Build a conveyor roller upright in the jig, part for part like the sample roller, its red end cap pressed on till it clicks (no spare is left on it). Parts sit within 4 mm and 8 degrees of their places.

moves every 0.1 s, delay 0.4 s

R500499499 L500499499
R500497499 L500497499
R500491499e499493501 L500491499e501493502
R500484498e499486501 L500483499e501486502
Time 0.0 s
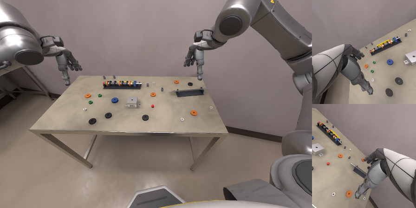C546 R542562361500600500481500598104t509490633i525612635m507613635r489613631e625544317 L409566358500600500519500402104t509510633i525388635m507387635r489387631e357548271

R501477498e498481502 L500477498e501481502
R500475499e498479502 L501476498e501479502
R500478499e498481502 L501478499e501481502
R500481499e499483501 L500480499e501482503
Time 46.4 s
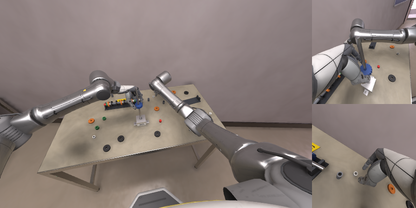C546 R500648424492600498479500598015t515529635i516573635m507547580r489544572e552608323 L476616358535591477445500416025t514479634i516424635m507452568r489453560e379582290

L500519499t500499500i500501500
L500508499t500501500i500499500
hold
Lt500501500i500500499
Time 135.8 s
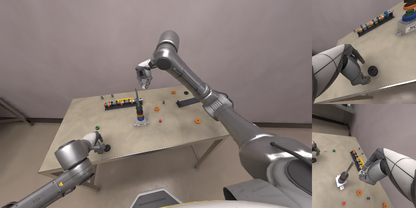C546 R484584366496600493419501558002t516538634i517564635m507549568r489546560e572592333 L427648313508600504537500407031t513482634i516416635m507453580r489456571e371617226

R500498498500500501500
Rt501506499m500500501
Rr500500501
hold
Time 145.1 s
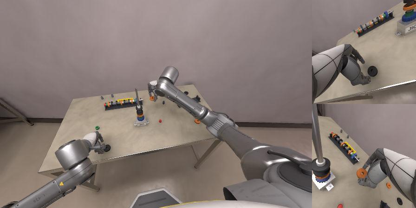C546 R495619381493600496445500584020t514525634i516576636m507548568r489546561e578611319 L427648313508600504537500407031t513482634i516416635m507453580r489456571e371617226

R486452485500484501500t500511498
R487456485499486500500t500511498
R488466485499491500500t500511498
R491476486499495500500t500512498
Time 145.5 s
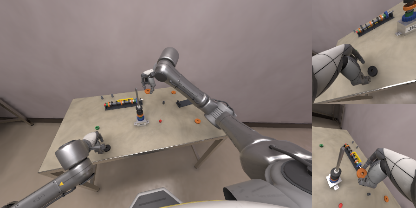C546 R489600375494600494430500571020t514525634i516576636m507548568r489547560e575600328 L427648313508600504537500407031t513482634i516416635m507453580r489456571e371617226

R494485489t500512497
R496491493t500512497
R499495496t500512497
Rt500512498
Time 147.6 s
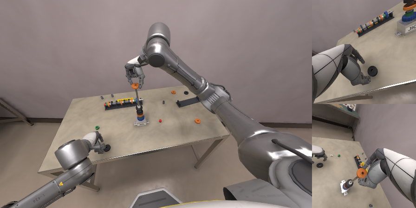C546 R476579358496600493416501555021t514525634i516576636m507548568r489547560e567584337 L427648313508600504537500407031t513482634i516416635m507453580r489456571e371617226

R503527502488500509500t499512498
R503530502486500510500t499512498
R503533502486500509500t499512498
R503535501489500508500t499512497
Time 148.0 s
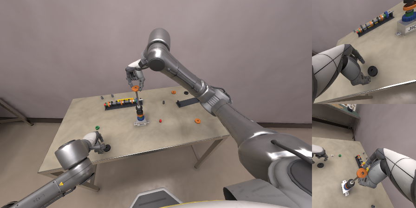C546 R476583358494599490416501555021t514525634i516576636m507548568r489547560e569588336 L427648313508600504537500407031t513482634i516416635m507453580r489456571e371617226

R502537500493501505500t499512497
R502536500t499509498i501491498
R501526499t500503500i501497500
R501514499t500499500i500501500
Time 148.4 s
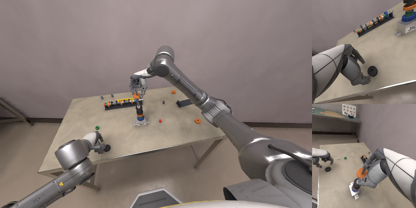C546 R476595359483595473416500555021t514525634i516575635m507548568r489547560e572600328 L427648313508600504537500407031t513482634i516416635m507453580r489456571e371617226

hold
R501500499t500499500i500501500
Rt500499500i500501500
Rt499497500i500503500
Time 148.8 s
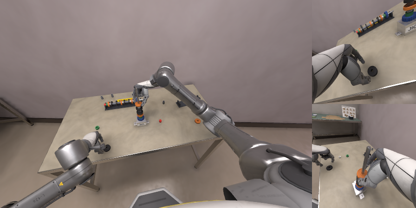C546 R477611359477591465417500555021t514525634i516576636m507548568r489547560e575609322 L427648313508600504537500407031t513482634i516416635m507453580r489456571e371617226

Rt499494500i500506500m500499504r500499503
Rt499496500m500499506r500499506
Rm500500506
R501499500m500500507r500499506
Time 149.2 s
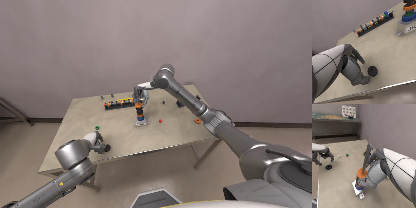C546 R477612359477591465417500555024t514523634i516578636m507548568r489547560e575610321 L427648313508600504537500407031t513482634i516416635m507453580r489456571e371617226

R503497503m500500506r500498505
R507494508m500499505r500498504
R513492516
R517492524t500502500i500497500r500500501
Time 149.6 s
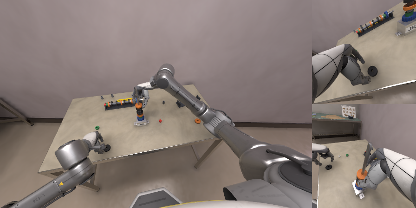C546 R477612359477591465417500555030t513519634i516583636m507547572r489546565e575609321 L427648313508600504537500407031t513482634i516416635m507453580r489456571e371617226

R521497527501503499500t501505500i500494500r500500501
R523505526502508498500i500494500
R524515523503512496500t501504500i500494500e509505494
R525522522504515494500t501504500i500495500
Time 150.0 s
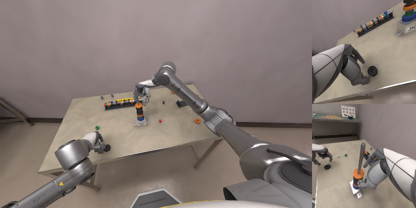C546 R479611363477591465417500555030t513518634i516583636m507547580r489544571e576607323 L427648313508600504537500407031t513482634i516416635m507453580r489456571e371617226

R525525521504516494500
R524525521504516494500t501504500
R523525521504516494500i500495499
R523526521504516494500t500507499i501491498m500500498r500500497
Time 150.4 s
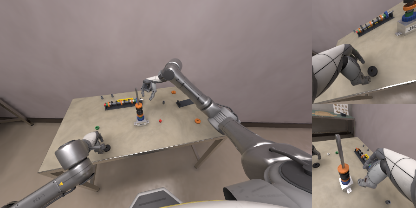C546 R489613375477592469423502563023t514523634i516577636m507547580r489544571e580606323 L427648313508600504537500407031t513482634i516416635m507453580r489456571e371617226

R524526521504516494500t500499500i500499500m499500500r500499500
R524526521505516494500t500499500i500503500r500500501
R523525521505516494500
R523526521504517494500
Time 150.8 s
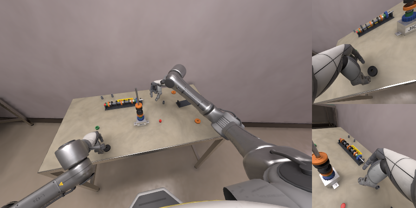C546 R499624385479596479440504580017t515527634i516573636m507547580r489544571e584609319 L427648313508600504537500407031t513482634i516416635m507453580r489456571e371617226

R523526521504517494500
R521524520505515494500t500501500
R517519515504512495500
R512513510503509496500
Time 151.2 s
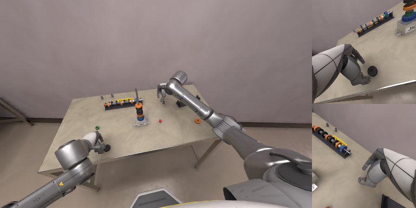C546 R510636396483598489461504592016t515528634i517572635m506547580r489543572e585613315 L427648313508600504537500407031t513482634i516416635m507453580r489456571e371617226

R506507505
hold
hold
hold
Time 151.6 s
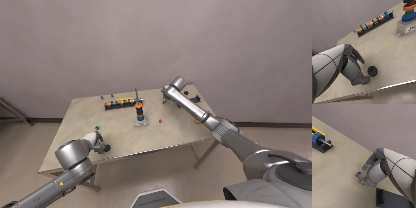C546 R519646405490599497483501598015t515528634i517573635m506547580r489544572e583616313 L427648313508600504537500407031t513482634i516416635m507453580r489456571e371617226

hold
R497505499
R495511498
R493515498
R493516498
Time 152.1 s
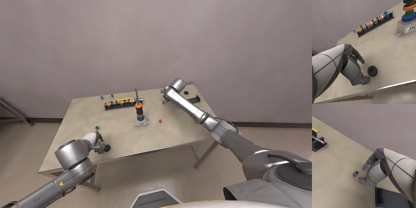C546 R520648406491600499486500599015t515528634i517573635m506547580r489544572e582617313 L427648313508600504537500407031t513482634i516416635m507453580r489456571e371617226

R495512498
R498507499
hold
R501500499500501500500
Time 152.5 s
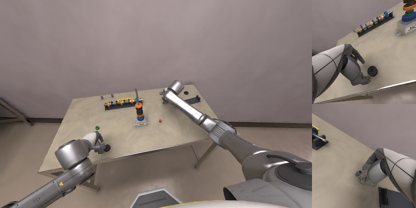C546 R519651406492600499486500599015t515528634i517573635m506547580r489544572e580618312 L427648313508600504537500407031t513482634i516416635m507453580r489456571e371617226

hold
hold
Rt500503500i499499500
Rt501504500i500497500
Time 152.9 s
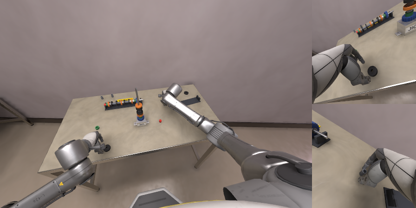C546 R517656406492600499486500599015t515528634i517573635m506547580r489544572e578619311 L427648313508600504537500407031t513482634i516416635m507453580r489456571e371617226

hold
Rt501504500i500496500
hold
Rt501503500i500496500
Rt500503500i500496500
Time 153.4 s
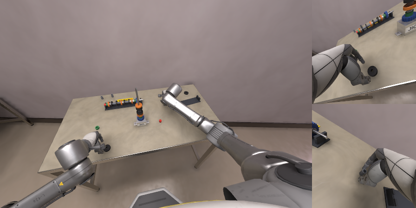C546 R517656406492600499487500599013t515530634i516572635m506547580r489544572e578620311 L427648313508600504537500407031t513482634i516416635m507453580r489456571e371617226

Rt500503500i500495500
Rt500503500i500495500
Rt500503500i500494500
Rt500502500i501496499r500500499
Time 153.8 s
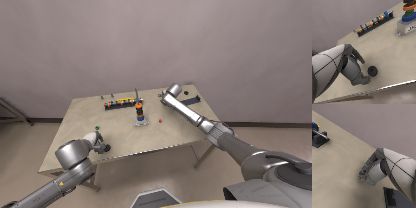C546 R517656406492600499487500599007t516534634i517570635m506547580r489544572e578620311 L427648313508600504537500407031t513482634i516416635m507453580r489456571e371617226

Rt501508497i502490496m500500498r500500497
Rt501515495i503484494m501500496
Rt501517494i502484494r500500497
R501496499t501517495m500500497r500500497
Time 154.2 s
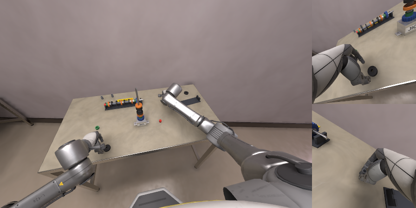C546 R517656406491600499487500599004t516537634i516567636m506547580r489544572e578620311 L427648313508600504537500407031t513482634i516416635m507453580r489456571e371617226

R501491499t501516495m500500497r500500497
R500480498500499500500t502516495m500500497r500500497
R499468495500496500500t502516494m500500497r500500497
R494461489500493500500t502516494m500500497r500501497
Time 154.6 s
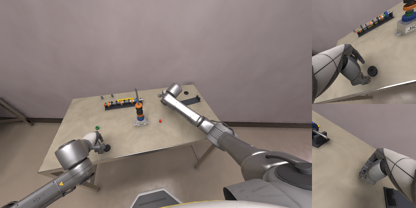C546 R517656406492600499487500599002t516537634i517565635m507547576r489544569e578620311 L427648313508600504537500407031t513482634i516416635m507453580r489456571e371617226

R485459482500489500500t501516494m500500497r500501497
R480459478500486500500t501516495m500500497r500501497
R478458476500484500500t501516495m500501497r500501498e504484513
R478459476499484500500t501516495r500501498
